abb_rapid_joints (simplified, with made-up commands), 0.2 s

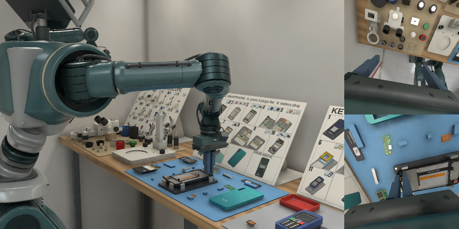R joints 97 40 -119 94 -86 65 -38, 483 -217 41, 0 0 -100, -100 1 0, 7. L joints -6 110 19 105 113 -96 21, 365 430 295, 0 0 -100, 0 -100 0, 110. Torso joints 342. Base. Camera -278 -1026 415, 59 79 -17, 80 -60 1
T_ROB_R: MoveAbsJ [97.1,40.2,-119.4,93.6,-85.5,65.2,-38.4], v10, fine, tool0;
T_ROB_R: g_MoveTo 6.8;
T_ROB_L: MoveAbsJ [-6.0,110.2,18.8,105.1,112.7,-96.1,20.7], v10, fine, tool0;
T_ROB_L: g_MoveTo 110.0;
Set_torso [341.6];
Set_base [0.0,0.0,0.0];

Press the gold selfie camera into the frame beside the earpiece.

T_ROB_R: MoveAbsJ [97.1,40.6,-119.6,94.3,-86.3,64.5,-37.8], v20, fine, tool0;
T_ROB_R: g_MoveTo 21.8;
Set_base [0.0,0.1,0.0];
